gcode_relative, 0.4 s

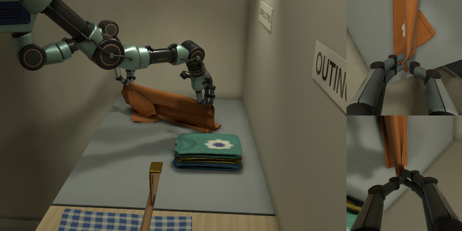R 725 -128 127, 46 24 -86, 74 42 52, 0, tips 0 -7 145, 12 3 146, -12 5 146. L 539 203 139, 33 -6 -94, -84 -48 -26, 0, tips 0 8 145, 12 -5 147, -12 -6 147. Base. Camera -135 -1508 628, 43 84 -33, 89 -45 2

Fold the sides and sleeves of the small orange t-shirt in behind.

T1 G91 G1 X-18.1 Y-9.5 Z-20.8 A-1.2 B3.7 C0.6 S0.0
T2 G91 G1 X-20.2 Y-9.7 Z-23.9 A-2.9 B-0.1 C-0.6 S0.0
